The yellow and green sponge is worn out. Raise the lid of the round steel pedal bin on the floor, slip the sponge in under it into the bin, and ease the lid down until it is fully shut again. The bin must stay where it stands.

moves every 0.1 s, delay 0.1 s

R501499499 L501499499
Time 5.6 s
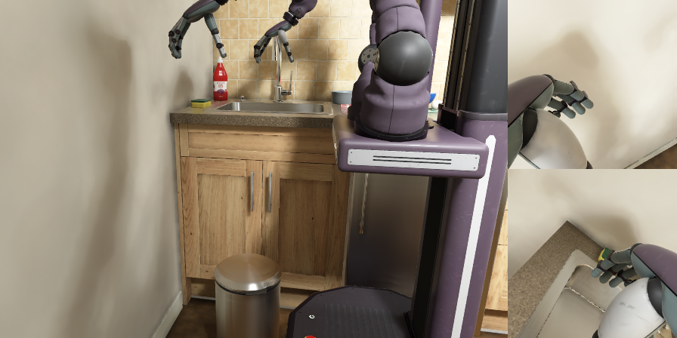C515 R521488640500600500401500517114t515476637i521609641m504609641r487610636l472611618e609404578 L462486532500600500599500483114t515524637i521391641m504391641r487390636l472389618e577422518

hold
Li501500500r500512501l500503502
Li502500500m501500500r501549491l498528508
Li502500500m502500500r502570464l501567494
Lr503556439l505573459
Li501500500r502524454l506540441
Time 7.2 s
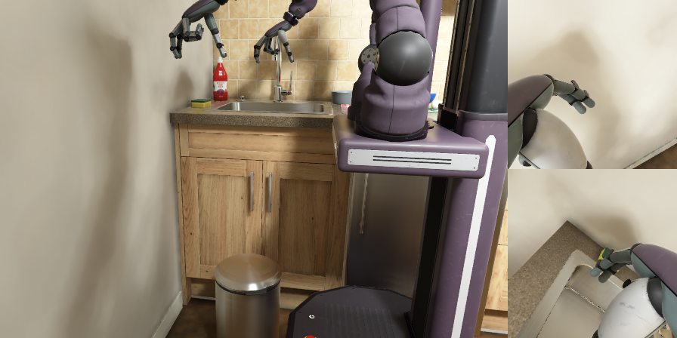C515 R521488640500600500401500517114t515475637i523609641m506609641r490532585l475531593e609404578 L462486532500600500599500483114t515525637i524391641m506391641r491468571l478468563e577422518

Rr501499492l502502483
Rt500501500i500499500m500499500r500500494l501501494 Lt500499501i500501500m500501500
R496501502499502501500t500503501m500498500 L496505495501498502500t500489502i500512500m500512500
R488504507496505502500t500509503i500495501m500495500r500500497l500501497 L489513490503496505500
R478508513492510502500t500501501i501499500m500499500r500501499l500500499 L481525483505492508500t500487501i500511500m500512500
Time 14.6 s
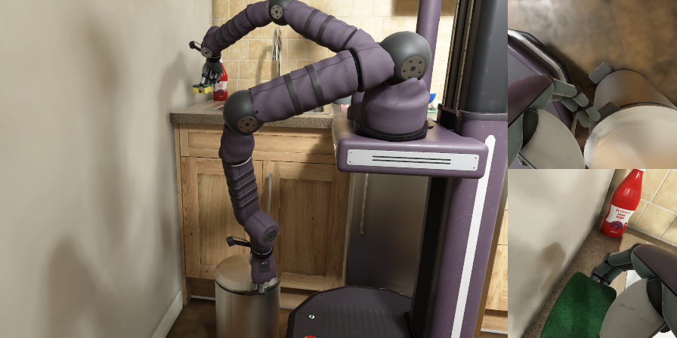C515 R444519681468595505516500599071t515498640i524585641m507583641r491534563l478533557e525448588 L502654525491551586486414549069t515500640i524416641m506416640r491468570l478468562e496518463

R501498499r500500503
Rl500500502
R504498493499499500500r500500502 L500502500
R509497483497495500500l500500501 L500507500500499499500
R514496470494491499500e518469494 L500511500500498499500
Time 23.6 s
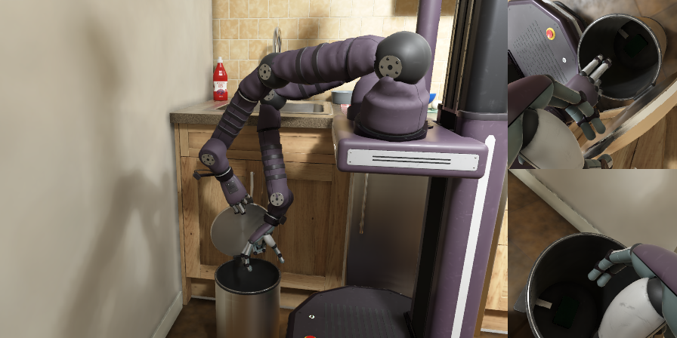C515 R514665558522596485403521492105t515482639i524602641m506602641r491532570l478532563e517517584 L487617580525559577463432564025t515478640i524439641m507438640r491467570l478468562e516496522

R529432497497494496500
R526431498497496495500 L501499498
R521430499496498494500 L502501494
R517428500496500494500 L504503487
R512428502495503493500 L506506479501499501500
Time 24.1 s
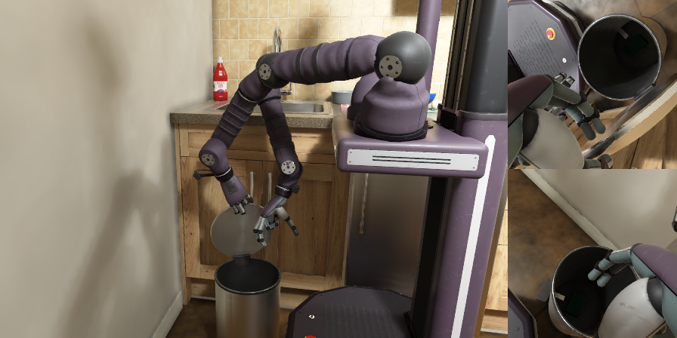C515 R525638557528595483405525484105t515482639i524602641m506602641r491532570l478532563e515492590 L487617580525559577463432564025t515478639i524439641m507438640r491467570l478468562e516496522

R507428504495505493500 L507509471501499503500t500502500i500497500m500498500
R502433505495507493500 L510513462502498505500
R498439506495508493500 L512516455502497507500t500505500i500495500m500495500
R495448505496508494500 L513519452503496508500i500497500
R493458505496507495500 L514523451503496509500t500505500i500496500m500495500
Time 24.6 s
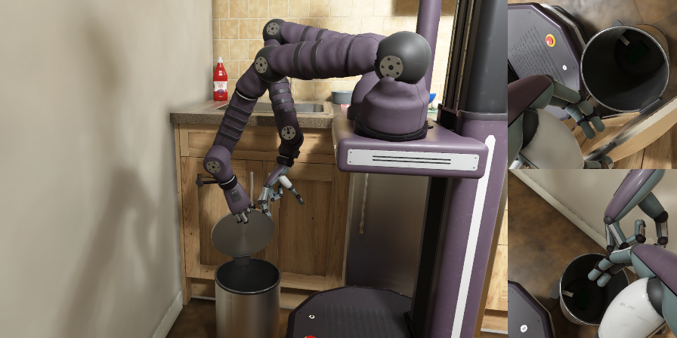C515 R528610559535590475406533488105t515482639i524602641m506602641r491532570l478532563e521464596 L490621568521558578465430562031t515481640i524435641m507435640r491467570l478468562e513491518

R495473503 L514527452502496509500i500497500
R497486502498503498500 L513530454502496510500t500504500i500495500m500496500
R499494500 L513534457502496510500t500503500m500497500
L512537459503496510500t500505500i500495500m500495500
L512540462503496509500i500497500
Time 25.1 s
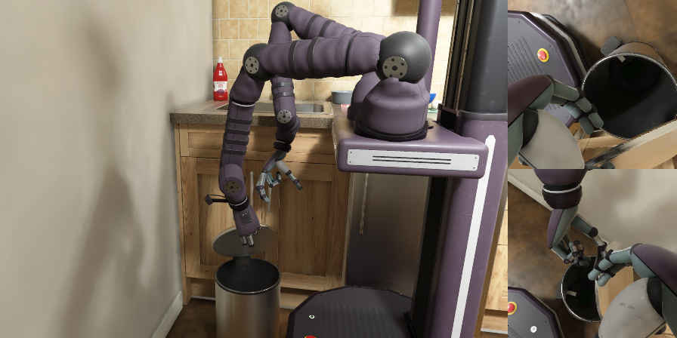C515 R526600560537588470407536493105t515482639i524602641m506602641r491532570l478532563e527453598 L494632550509557582471423557044t515487640i524428641m507429640r491467570l478468562e505492508

L511542465503495509500t500505500i500496500m500495500
L510545469503495509500i500497500
L510548473502495509500t500505500i500495500m500496500
L508547479502496509500m500497500
L507544484502496508500t500505500i500495500m500495500
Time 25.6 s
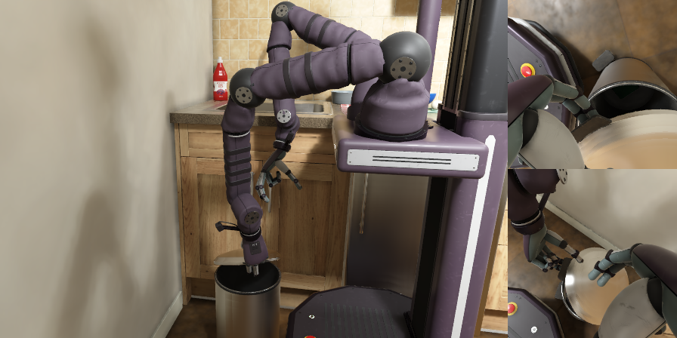C515 R526599560537588469407536493105t515482639i524602641m506602641r491532570l478532563e528453598 L498648538498554584477418552056t515493640i524423641m507422640r491467570l478468562e498509488

L505538489502497507500
L504532492t500503500i500497500m499496500
L502526496501499503500
L501521498
L501515499
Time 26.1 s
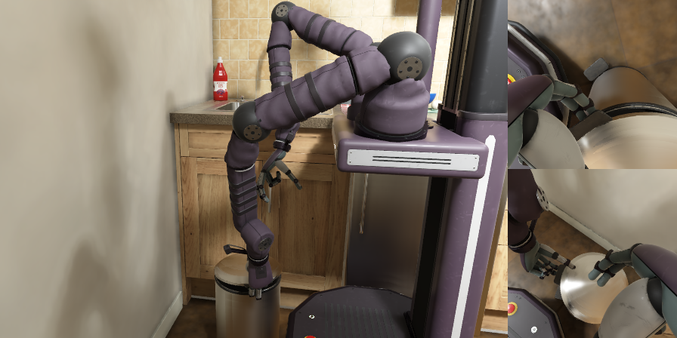C515 R526599560537588469407536493105t515482639i524602641m506602641r491532570l478532563e528453598 L499664533490552585483415550069t515499640i524416641m506415641r491467570l478468562e501527476

L501511499m500501500
L501508499
L500506500m500502500
L500504500
L500503500m501502500
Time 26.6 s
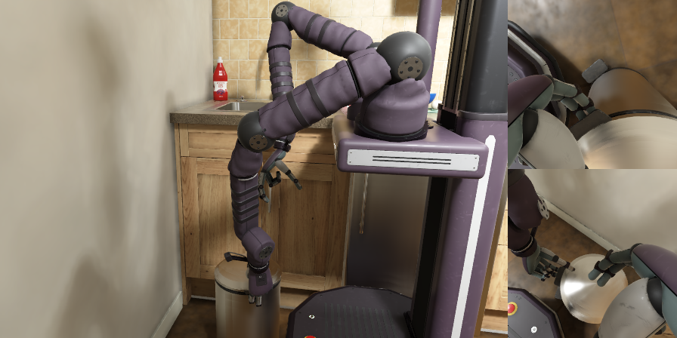C515 R526599560537588469407536493105t515482639i524602641m506602641r491532570l478532563e528453598 L499670532489551585484414549070t515500640i524416641m506414641r491467570l478468562e503532477

L500503500m501502500
L500503499
L501503499
L501503499
L501503500
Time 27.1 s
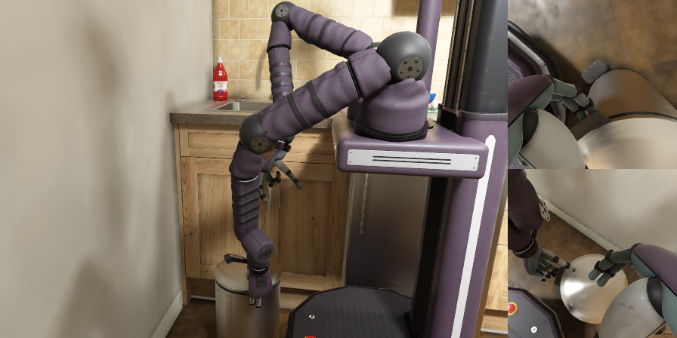C515 R526599560537588469407536493105t515482639i524602641m506602641r491532570l478532563e528453598 L499672532489551585484414549069t515500640i524416641m507416641r491467570l478468562e504533477

L500503500
L500503500
L500503500
L501502500
hold
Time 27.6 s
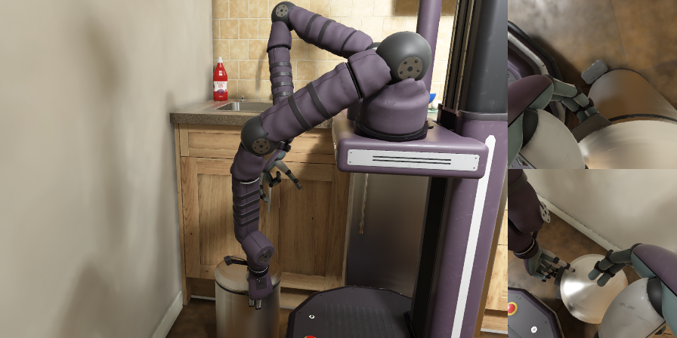C515 R526599560537588469407536493105t515482639i524602641m506602641r491532570l478532563e528453598 L499673533489551585484415549069t515500640i524416641m507416641r491467570l478468562e505534478

hold
hold
L501500496
L502501492
L504500484
L505496479
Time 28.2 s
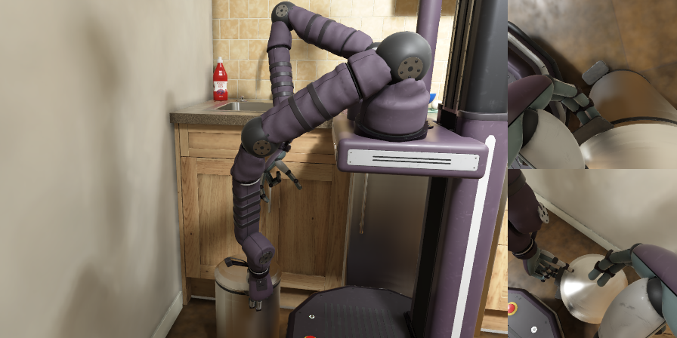C515 R526599560537588469407536493105t515482639i524602641m506602641r491532570l478532563e528453598 L500674531489551585483415549069t515500640i524416641m507416641r491467570l478468562e505535477

L505483478
L505468481
L503451488
L502440494
L500433500
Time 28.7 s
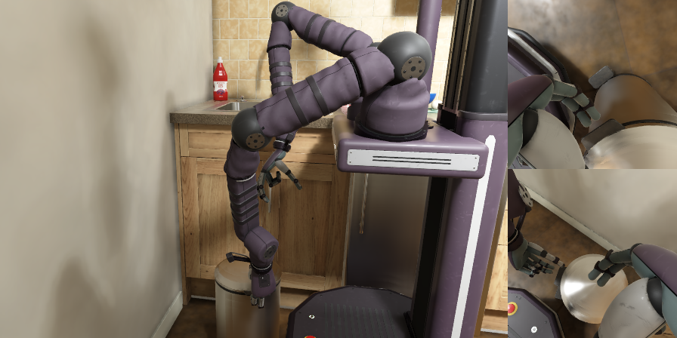C515 R526599560537588469407536493105t515482639i524602641m506602641r491532570l478532563e528453598 L501664524488551585484415549069t515500640i524416641m507416641r491467570l478468562e500528466

L500434504
L500451505
hold
L501489502
hold
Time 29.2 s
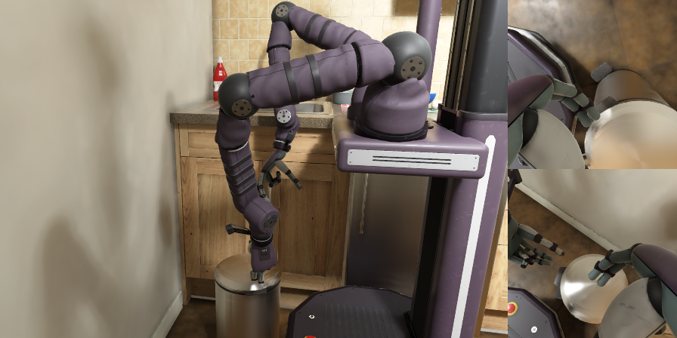C515 R526599560537588469407537493105t515482639i524602641m506602641r491532570l478532563e528453598 L501644525489552585484415550069t515500640i524416641m507416641r491467570l478468562e493509461

hold
hold
hold
hold
hold
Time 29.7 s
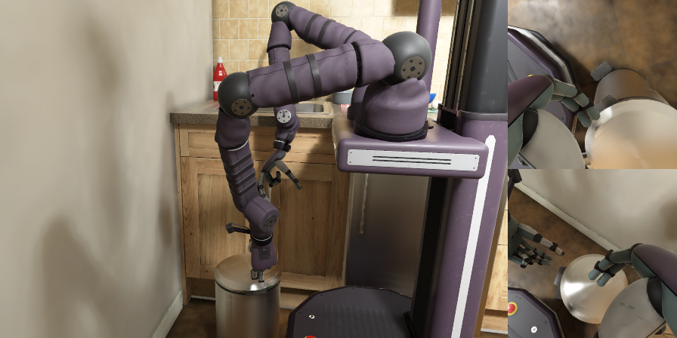C515 R526599560537588469407536493105t515482639i524602641m506602641r491532570l478532563e528453598 L501643525489551585484415549069t515500640i524416641m507416641r491467570l478468562e493509461

hold
hold
hold
hold
hold
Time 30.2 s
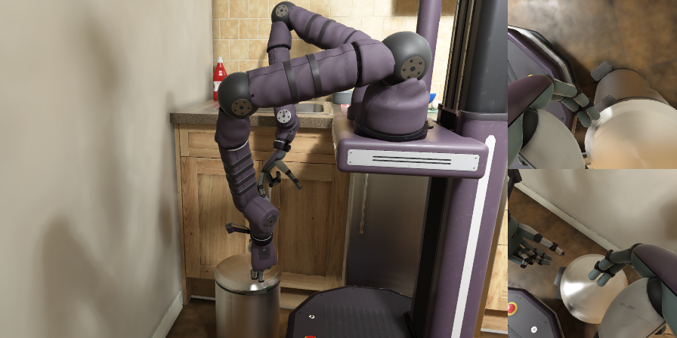C515 R526599560537588469407536493105t515482639i524602641m506602641r491532570l478532563e528453598 L501644525489551585484414549069t515500640i524416641m507416641r491467570l478468562e493509461

done
